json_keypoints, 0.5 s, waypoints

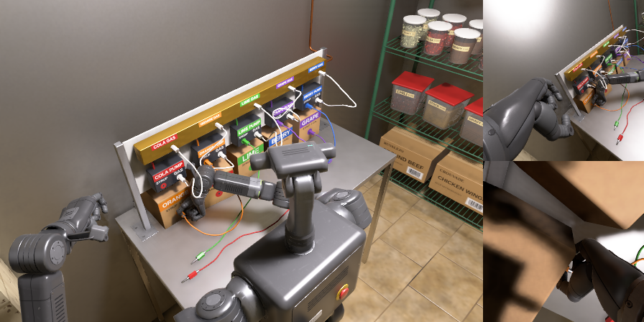R 578 27 44, 23 82 -52, 2 -54 -84, 2, tips 16 35 105, 18 59 108, 6 45 63, -10 43 56, -22 42 50. L 335 310 457, 21 -42 -88, -78 47 -41, 18, tips 17 -24 106, 17 -70 108, 6 -44 74, -10 -40 66, -21 -39 60. Base. Camera -333 405 1103, 61 -47 -64, -65 -76 -6
{"right": {"points": [549.7, -71.5, 106.5, 577.5, 33.1, 53.6, 578.0, 21.3, 35.0], "thumb": [16.4, 35.1, 105.1], "index": [18.1, 59.4, 107.9], "middle": [6.4, 44.9, 63.1], "ring": [-9.7, 42.6, 55.8], "little": [-21.8, 42.1, 50.5]}, "left": {"points": [309.5, 361.0, 562.7, 319.9, 319.1, 449.1, 349.7, 301.5, 464.7], "thumb": [16.7, -23.8, 106.2], "index": [16.9, -70.1, 107.6], "middle": [6.2, -43.5, 74.3], "ring": [-9.6, -40.1, 65.6], "little": [-21.1, -38.9, 59.7]}, "base": [0.0, 0.0, 0.000]}

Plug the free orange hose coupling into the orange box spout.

{"right": {"points": [547.8, -71.9, 105.7, 575.6, 32.4, 52.3, 576.2, 21.7, 35.4], "thumb": [18.6, 47.9, 98.4], "index": [21.4, 44.1, 99.9], "middle": [6.5, 44.5, 62.5], "ring": [-9.8, 42.8, 55.7], "little": [-21.5, 42.1, 50.3]}, "left": {"points": [312.0, 361.1, 562.0, 322.3, 319.3, 448.4, 352.2, 301.6, 464.0], "thumb": [16.8, -23.7, 106.7], "index": [16.5, -70.4, 107.7], "middle": [6.3, -43.5, 74.4], "ring": [-9.7, -40.1, 65.6], "little": [-20.9, -38.8, 59.7]}}
